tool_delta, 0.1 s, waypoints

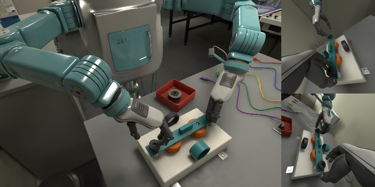R -2 368 243, 0 100 1, 99 0 -17, 45, tips 15 17 124, 22 77 125, 4 77 125. L 212 402 353, 1 100 0, 57 0 82, 39, tips 16 -20 124, 21 -75 125, 4 -74 126. Base. Camera 523, -4 66 75, 100 6 0

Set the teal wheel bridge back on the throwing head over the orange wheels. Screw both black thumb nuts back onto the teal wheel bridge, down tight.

R494472477500500500528t501484500i499516500m500515500 L501499500500502462499t499500500i500501500m500500500 B500500500
